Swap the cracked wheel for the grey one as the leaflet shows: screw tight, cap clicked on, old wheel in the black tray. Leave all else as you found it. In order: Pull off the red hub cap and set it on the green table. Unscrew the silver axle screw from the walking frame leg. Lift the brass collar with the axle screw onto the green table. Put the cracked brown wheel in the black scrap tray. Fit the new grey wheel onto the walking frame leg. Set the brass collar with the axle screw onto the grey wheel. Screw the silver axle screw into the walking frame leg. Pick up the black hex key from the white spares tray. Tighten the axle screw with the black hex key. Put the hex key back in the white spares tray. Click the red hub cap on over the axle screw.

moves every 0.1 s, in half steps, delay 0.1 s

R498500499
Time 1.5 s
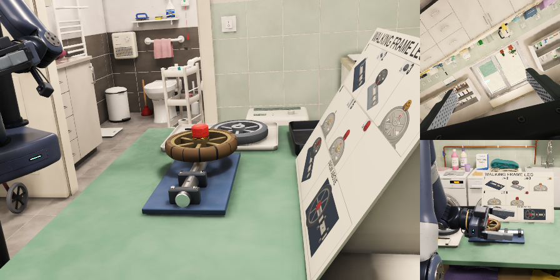C517 R396519429482510402595477480110e368439492

B502502505
B506508518
B512515535
B517522549
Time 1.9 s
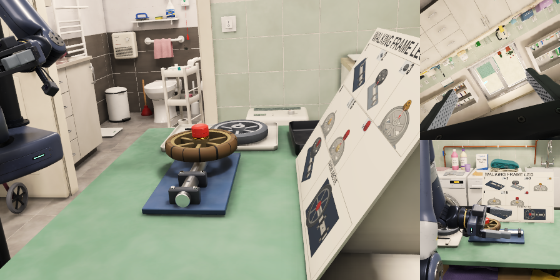C517 R404519433487510401596477486110e373439495

B521526559
B522528564
B521528564
B519526559
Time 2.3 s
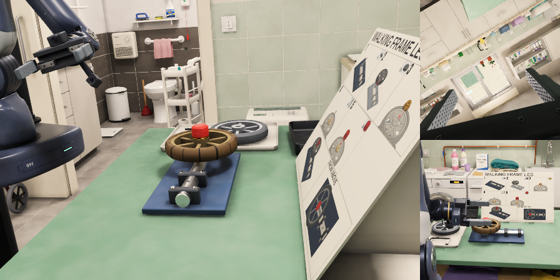C517 R431520451506510401597478504110e388439506

B517521549
B512515534
B506507518
hold
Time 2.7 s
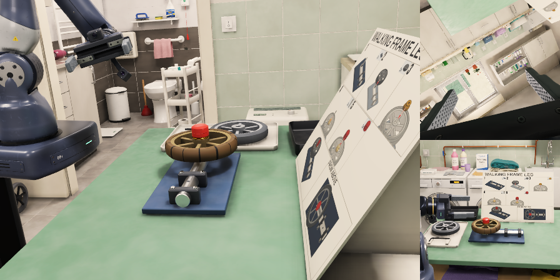C517 R445520463517510402596478514110e396439513

hold
hold
hold
R495502494509510495500
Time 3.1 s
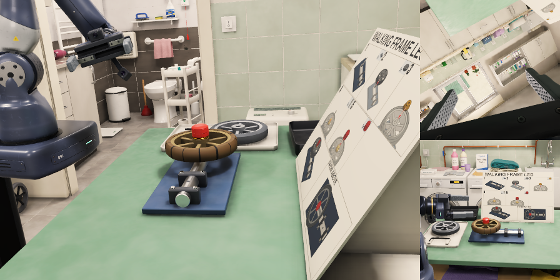C517 R445520463517510402596478514110e396439513

R488504487520520489500
R485508484532530484500
R485510484538538479500
R489510488541542473500
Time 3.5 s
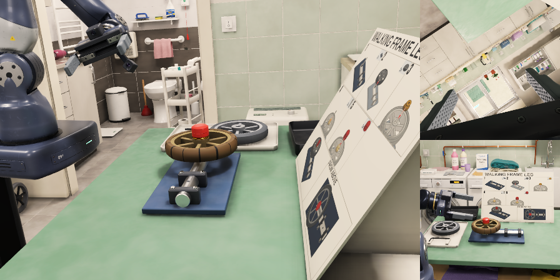C517 R442521460498529404593466488110e390438511

R496512496541544470500
R503512503539544469500
R512510508540542466500
R521508508537542463500
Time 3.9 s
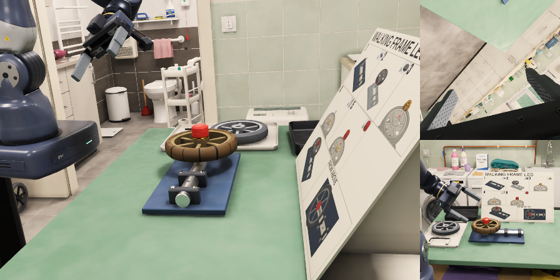C517 R443523460480560422573456448110e387438509

R531508510535542462500
R541510509534542460500
R549508506531542460500
R558510504530542459500
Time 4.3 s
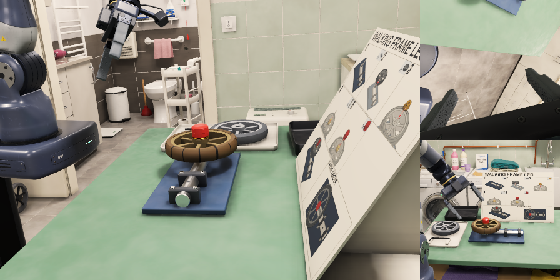C517 R452525462480583447537457418110e389438507

R564512498529542457500
R570522490526542454500
R576532485524542453500
R579538476524542453500
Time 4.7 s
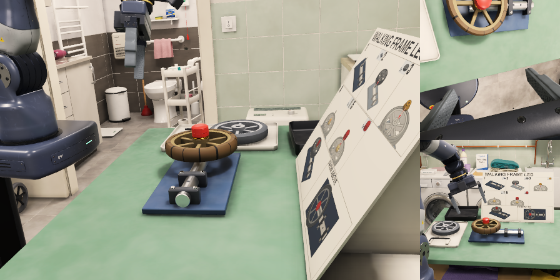C517 R467530460497595470496470405110e396439503

R579538471522542453500
R575534463519540455500
R568530459517536457500
R551524464513528467500
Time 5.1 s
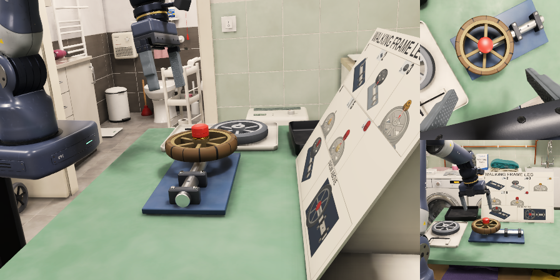C517 R484537452523596482460492409110e404442497

R532514476507518478500
R516506488503508489500
hold
hold
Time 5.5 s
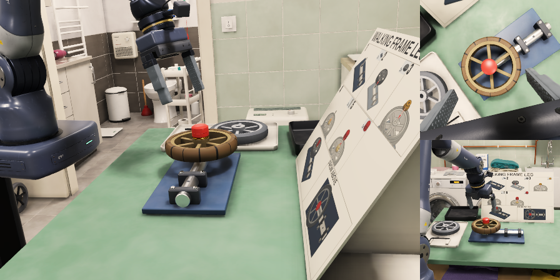C517 R489539449531594483452500412110e406443494

hold
hold
hold
R497498503
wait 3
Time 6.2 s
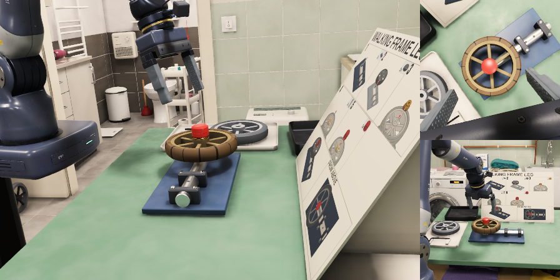C517 R488539449531594483452500412110e405443495

R504514496500500500460
R512530492499500499460
R520546487499500499460
R523552487500500500460
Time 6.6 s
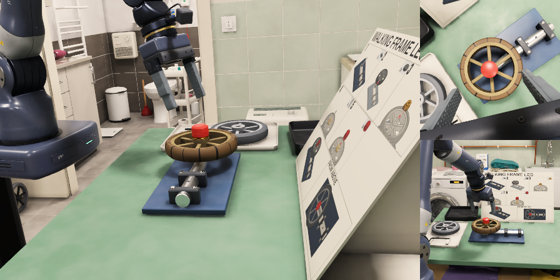C517 R491545448531593483452500412089e410445492

R520550487501502499463
R516542491
R510534493
R507526496
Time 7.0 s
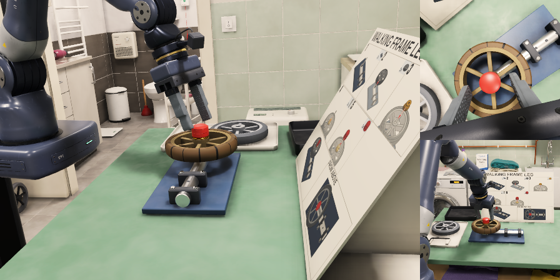C517 R495555445531593483451501413053e417449488

R503512497
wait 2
R497500500
hold
R499498501
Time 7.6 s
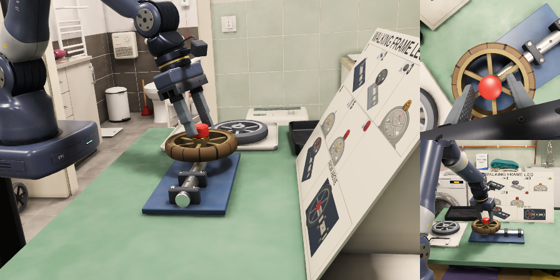C517 R495556445532593483451500413052e419450487

R497498503500500500460
R497498503500500500460
R499498501500500500460
R500498500500500500461
